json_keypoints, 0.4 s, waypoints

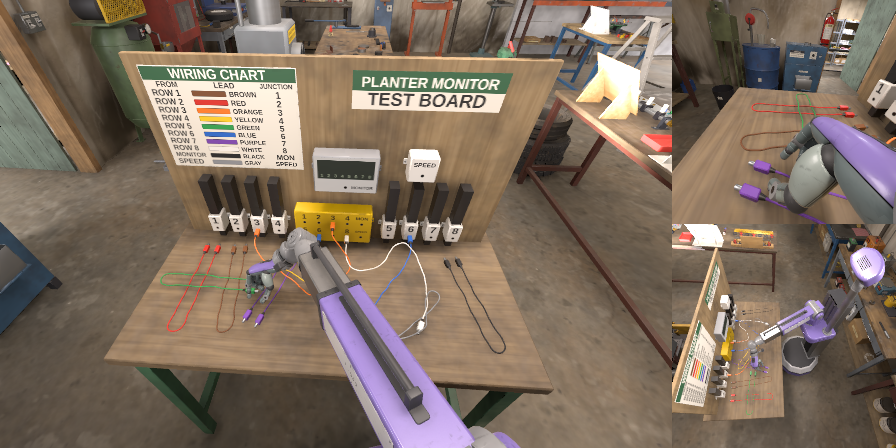R 598 290 918, -45 28 -85, 55 83 -2, 14, tips 14 25 122, 15 71 123, 7 36 87, -9 32 79, -18 32 70. Base. Camera 38 156 1692, 73 -14 -67, -19 -98 0
{"arm": {"points": [652.3, 256.9, 1019.6, 589.1, 276.2, 918.1, 607.6, 304.2, 917.4], "thumb": [14.5, 24.8, 121.6], "index": [14.9, 70.7, 122.8], "middle": [6.5, 36.0, 87.0], "ring": [-8.7, 31.6, 78.7], "little": [-18.2, 32.3, 70.3]}, "base": [0.0, 0.0, 0.000]}

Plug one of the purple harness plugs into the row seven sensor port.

{"arm": {"points": [631.7, 289.9, 981.5, 567.6, 306.1, 880.0, 584.8, 334.8, 879.2], "thumb": [14.8, 24.7, 121.4], "index": [14.8, 71.2, 122.8], "middle": [6.5, 35.9, 87.0], "ring": [-8.8, 31.4, 78.3], "little": [-17.9, 32.6, 70.7]}, "base": [0.0, -0.1, 0.000]}
